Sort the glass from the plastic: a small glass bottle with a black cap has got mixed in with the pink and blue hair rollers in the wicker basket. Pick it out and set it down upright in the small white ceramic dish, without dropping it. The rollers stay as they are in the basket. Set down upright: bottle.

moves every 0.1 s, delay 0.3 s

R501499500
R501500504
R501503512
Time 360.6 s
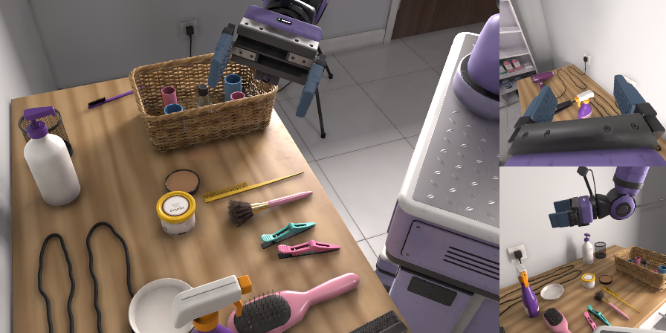C545 R505580362473507404406479525094e567486427

R500507524502501498500
R499510536503503495500
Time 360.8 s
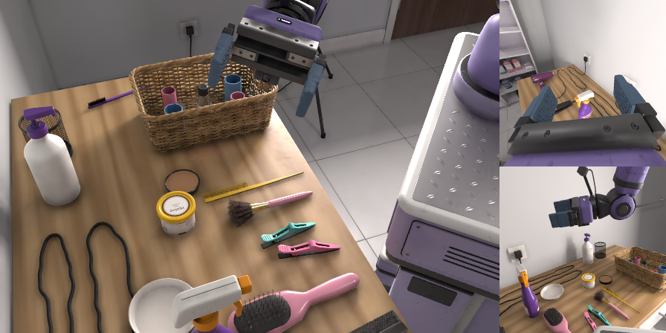C545 R505580363473507404406479525094e567486427

R498512542505505491500
R498514542507506488500
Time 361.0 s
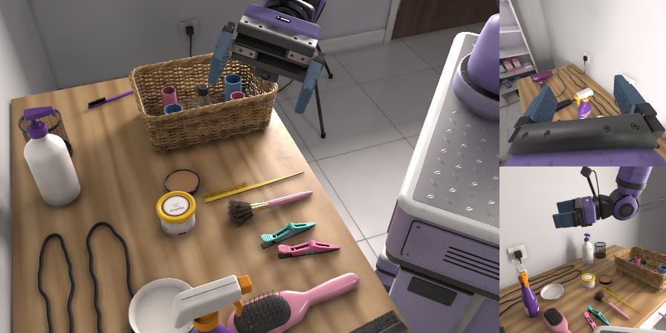C545 R505582366473508404406479525094e567486427

R498513540508507486500
R498512535508508486500
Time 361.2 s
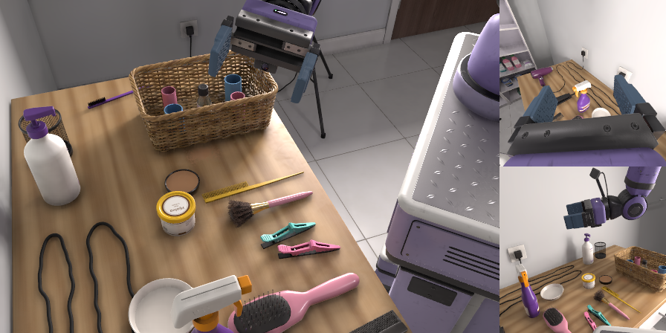C545 R504584375470512405405483528094e566486430

R498512533509509487500
R498512532509510487500
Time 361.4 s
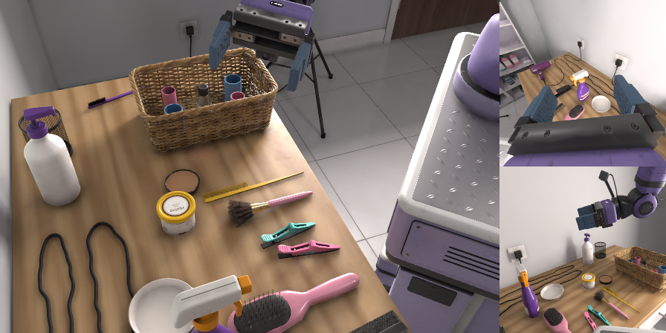C545 R503587384467521408405491531094e567485433

R498512533508510487500
R497513533507511487500
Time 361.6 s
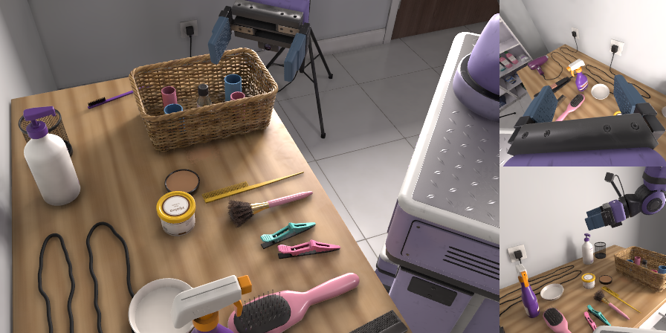C545 R502590391464530411407499537094e569484435

R497513533508511487500
R498513532508511488500
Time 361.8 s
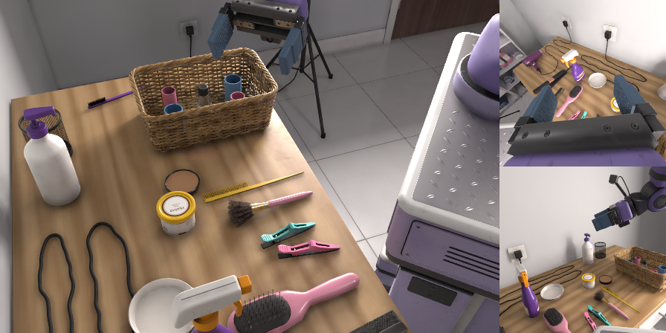C545 R502593399461539417410505544094e572483437

R497513532507512488500
R497514532507513489500
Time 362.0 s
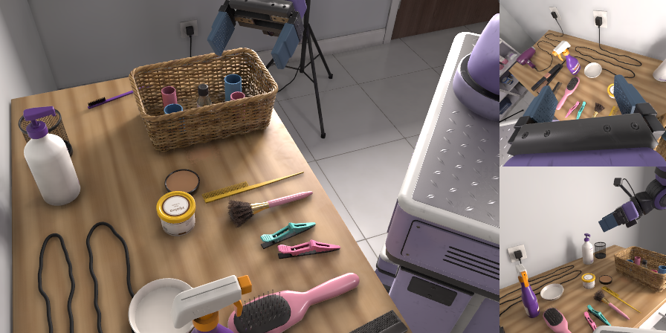C545 R501596406459547422415511552094e573482438

R497514532508513489500
R497514532508513489500e498501498
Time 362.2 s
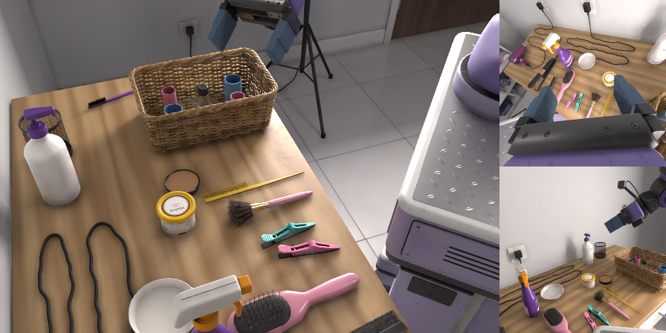C545 R500599413457555429421515559094e574482439

R496515532507514490500
R496515531507514491491
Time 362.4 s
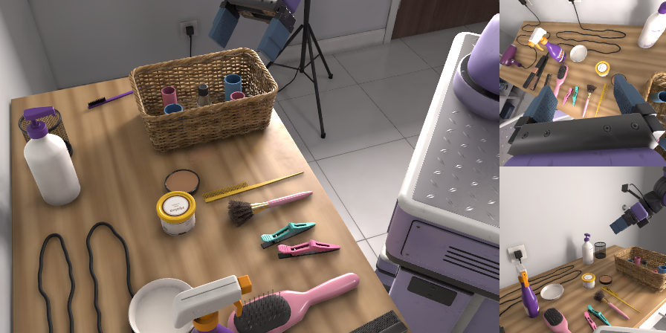C545 R499602420455562436429518568094e574482440

R496516532507515492500
R496517531507515492488
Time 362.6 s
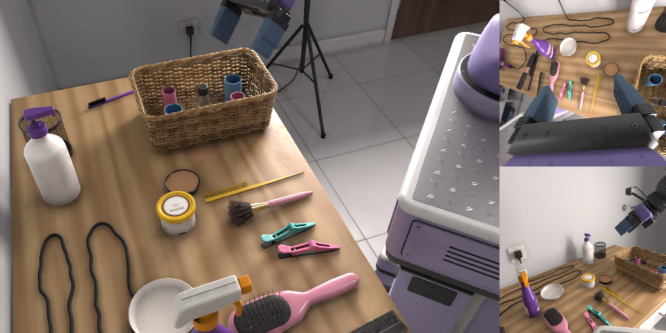C545 R498606428455570444437520575094e573482440

R496517530507515492500
R496517529507515493491
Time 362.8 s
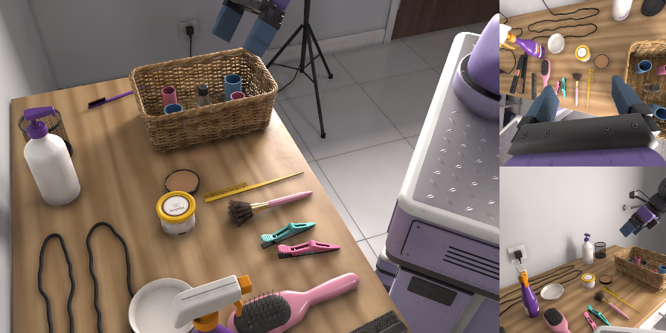C545 R497609434454575453447519583085e572483440

R495519529507516493500
R494520529508516494491
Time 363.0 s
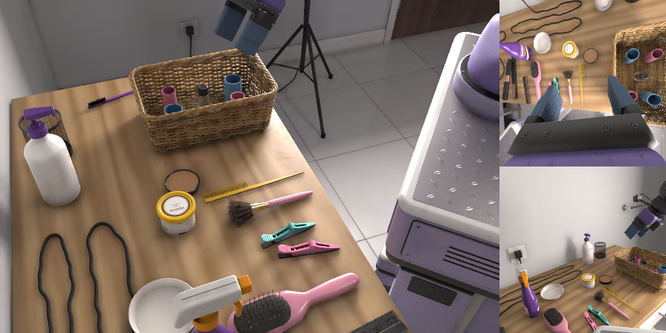C545 R495613441454580462458518589076e570484440

R493522529508516495500
R492524529507517495500
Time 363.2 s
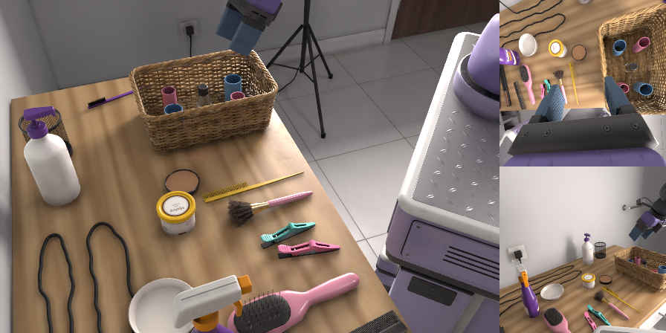C545 R494617448454584472470515594067e567485440

R490529528507516496500
R487536528507514497500e461529491
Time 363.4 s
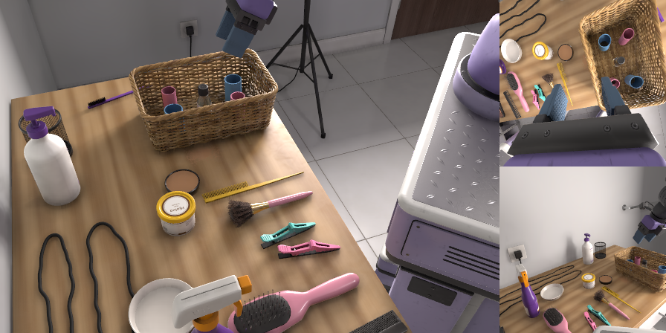C545 R493622454455588482482510598058e563487440

R485537523505510498500e459533489
R486535515503505499500
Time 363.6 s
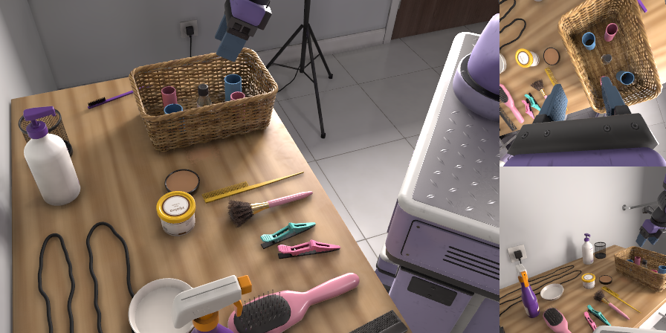C545 R490628461457590492495506600058e558491440

R489528509501502500500
R492519504
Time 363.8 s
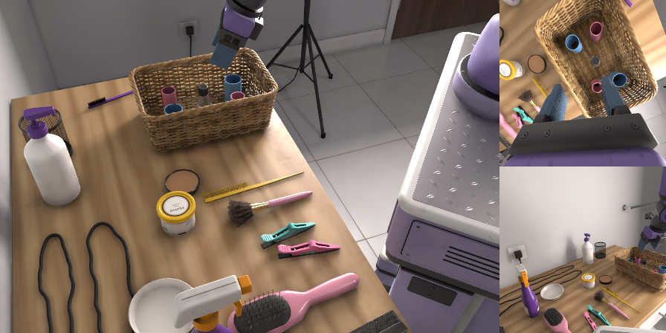C545 R487636467459591501504501600058e550497438

R496510501
hold
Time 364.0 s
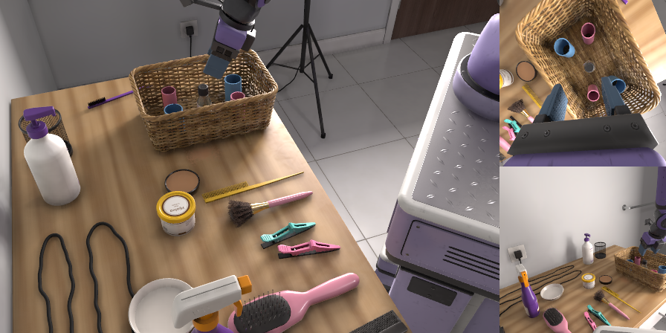C545 R484644469459591503507500600058e542504436

R500500500
hold
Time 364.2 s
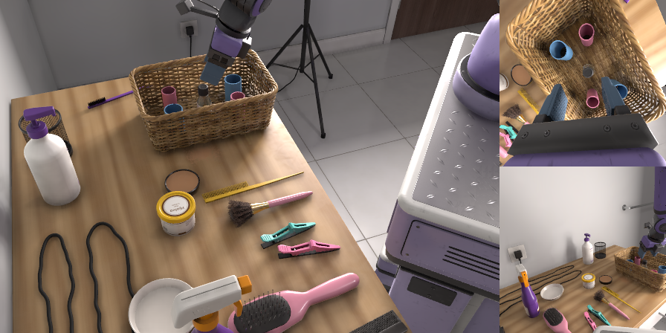C545 R482647470459591503507500600058e537508436

hold
hold
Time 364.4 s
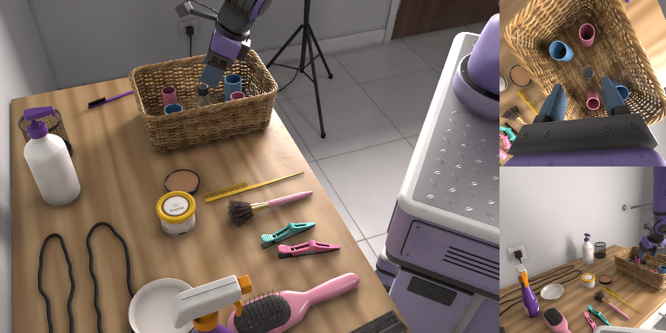C545 R482648470459591503507500600058e536509435

R501498499
R502498499
R502498499
hold
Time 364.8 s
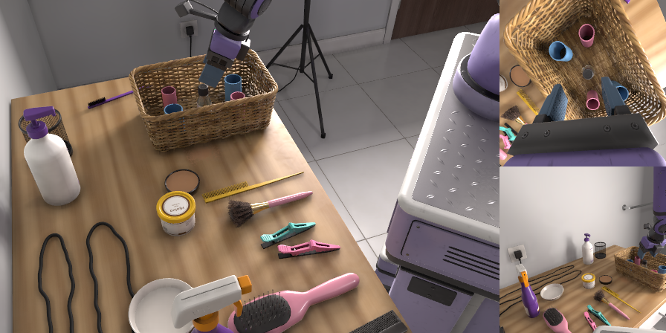C545 R482648470459591503507500600058e536509435

hold
R501500500
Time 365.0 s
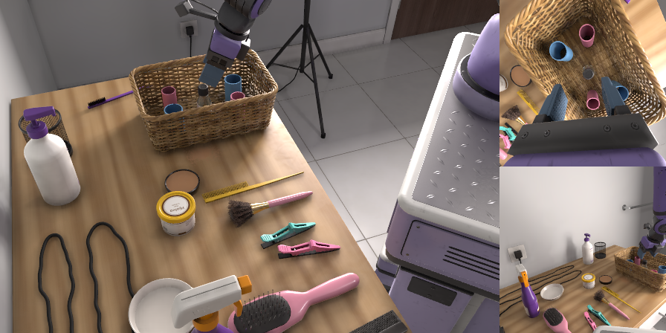C545 R482648470459591503507500600058e537509435

R501505502
R500512503
R498520505
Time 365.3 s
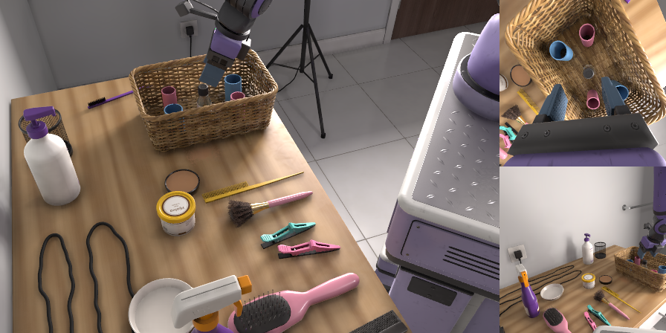C545 R482647470459591503507500600058e537509435

R495526506
R492528505
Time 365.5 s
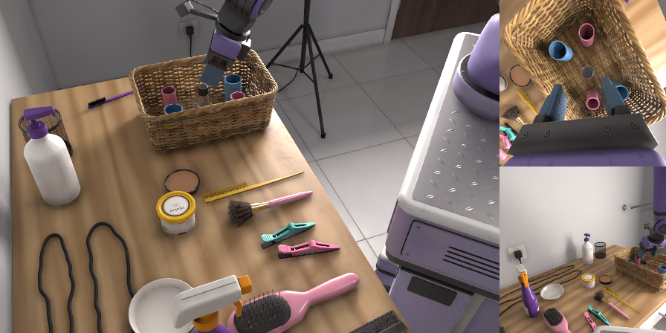C545 R482648470459591503507500600058e536510435

R492528503
R492523502
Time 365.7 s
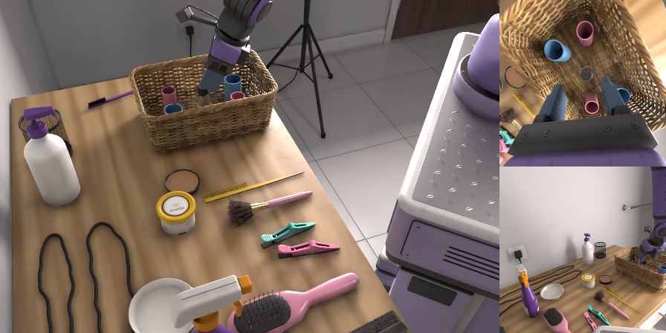C545 R482653471459591503507500600058e532514434

R493518501
R494513501
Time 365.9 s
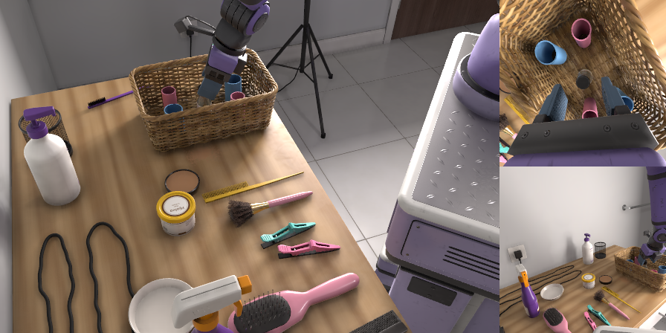C545 R479661473459591503507500600058e526523434

R497510500
R499505500
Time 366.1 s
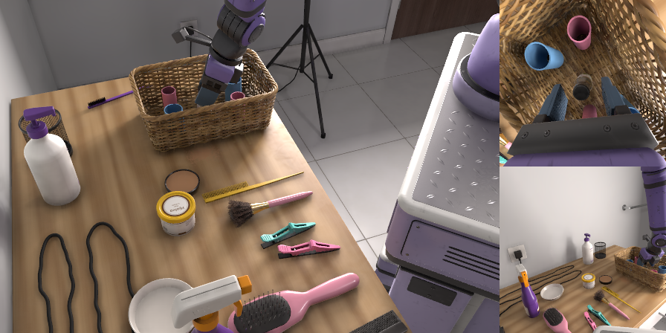C545 R478665473459591503507500600058e524526433

hold
hold
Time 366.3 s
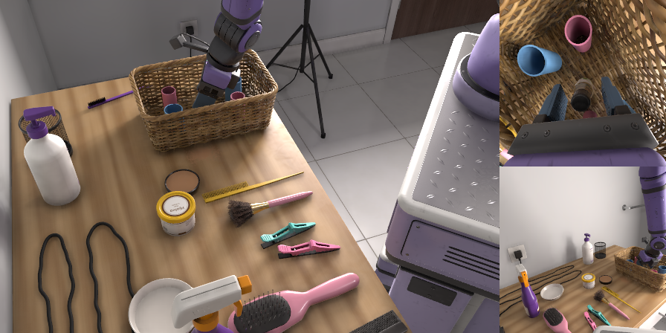C545 R477668473459591503507500600058e522529433

R501498499500500500460
R500499499500500500460
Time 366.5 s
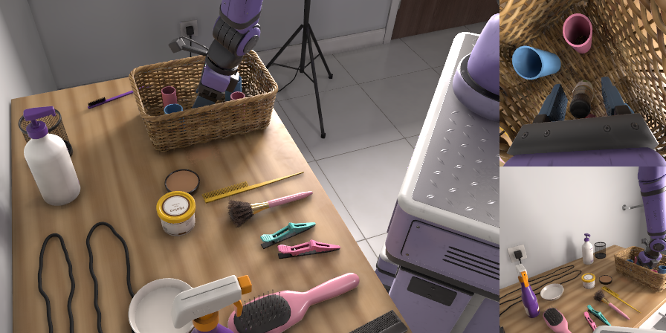C545 R476670473459591503507500600058e521530433

R500499500500500500460
R501499500500500500469
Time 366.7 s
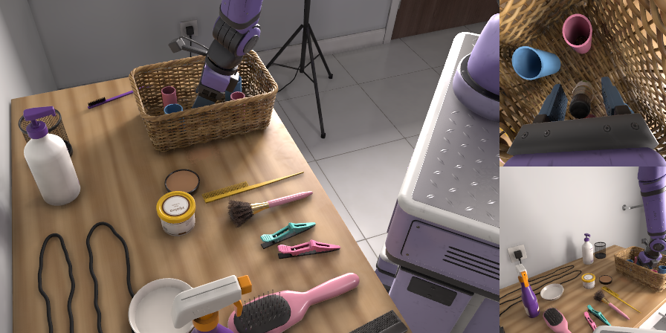C545 R476670473459591503507500600058e521530433

hold
hold
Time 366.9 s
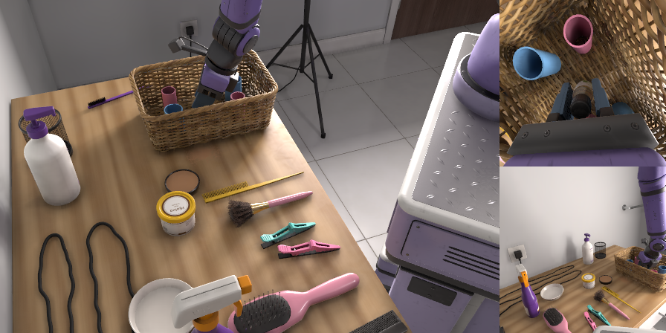C545 R476670473459591503507500600031e521530433

R501491500
R501482499
R500469495
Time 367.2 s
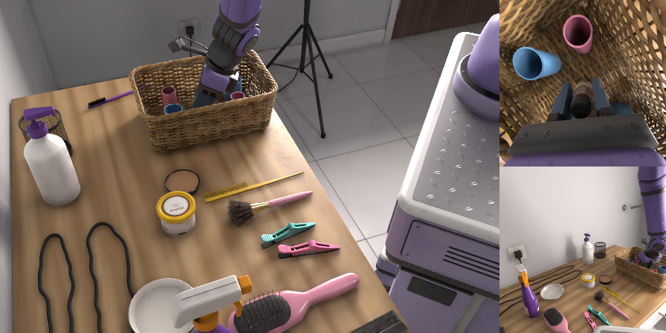C545 R476670473459591503507500600030e521530433

R500459489
R500454481
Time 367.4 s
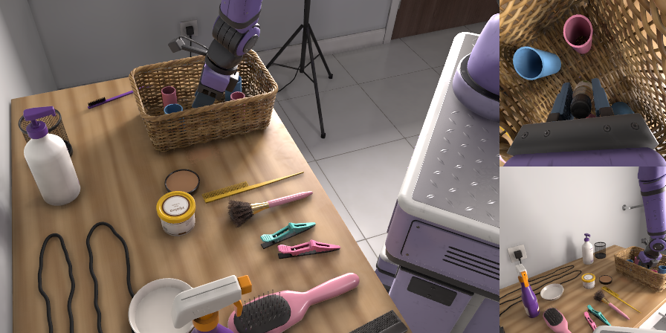C545 R476669473459591503507500600030e522529433

R499454472
R497459464
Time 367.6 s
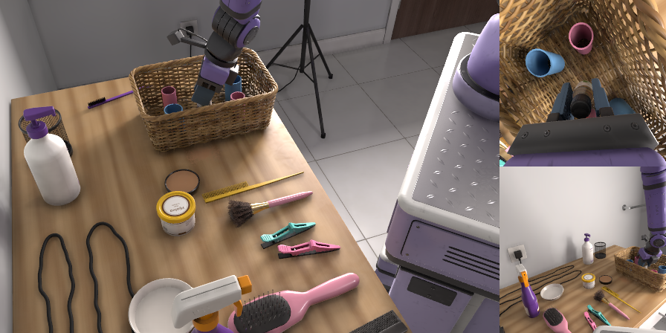C545 R476663472459591503507500600030e525523435

R498464458
R498472455500499500500
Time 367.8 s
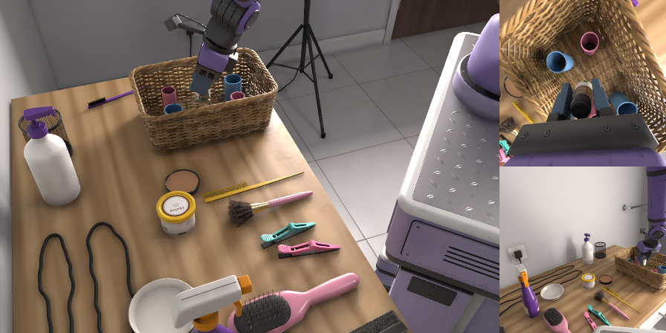C545 R476653469459591503507500600030e532514436

R497477453500498500500
R497482450500496500500
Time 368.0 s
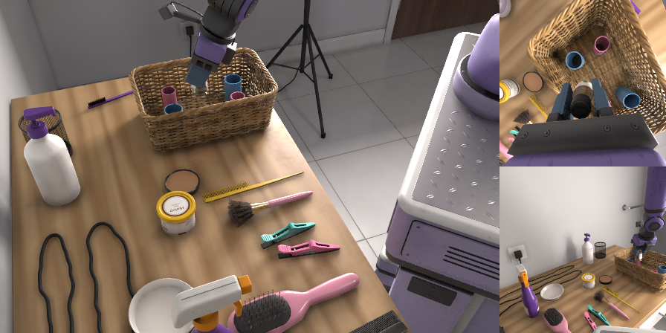C545 R475644461459591503507500600030e539506436

R497484448499494501500e508494513
R497489445499492501500e502498501
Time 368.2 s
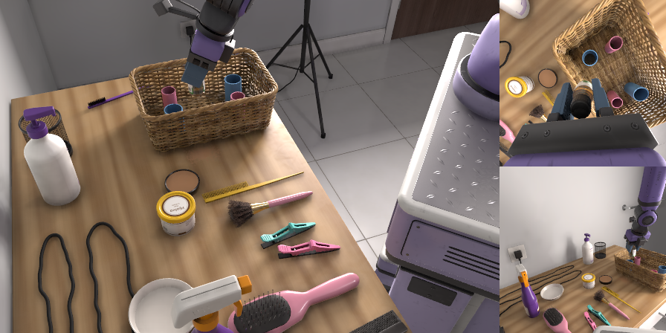C545 R475638452459591503507500600030e545501437

R496492444500491501500e498501493
R497496444500491500500e495504487
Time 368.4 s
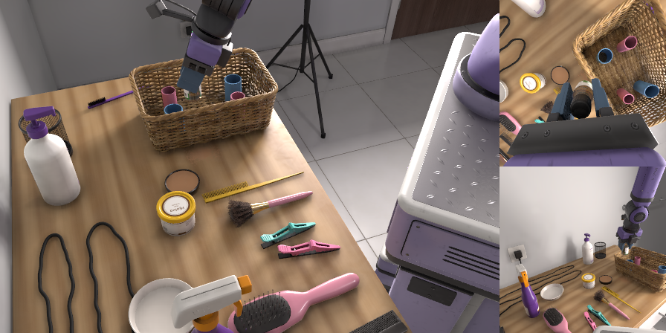C545 R474634441459591502504499600030e548498441

R497498443499491500500e493506484
R497501444499491501500e491508482
